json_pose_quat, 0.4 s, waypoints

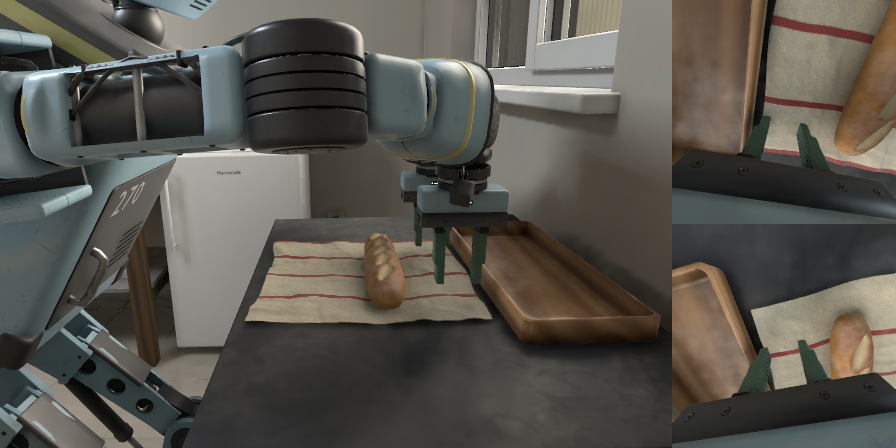R 579 -106 47, 0 0 -100, -100 0 0, 39. L 582 118 27, 0 0 -100, -100 0 0, 38. Base. Camera 423 -772 309, -1 96 -27, 100 1 -2
{"right": {"position": [0.579, -0.106, 0.047], "rotation": [0.000, 0.706, -0.708, -0.003], "gripper": 0.039}, "left": {"position": [0.582, 0.118, 0.027], "rotation": [0.002, -0.706, 0.708, 0.001], "gripper": 0.038}, "base": [0.000, 0.000, 0.000]}

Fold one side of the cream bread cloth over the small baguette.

{"right": {"position": [0.586, -0.111, 0.014], "rotation": [0.000, 0.706, -0.708, 0.000]}, "left": {"position": [0.582, 0.118, 0.004], "rotation": [0.001, -0.706, 0.708, 0.000]}}
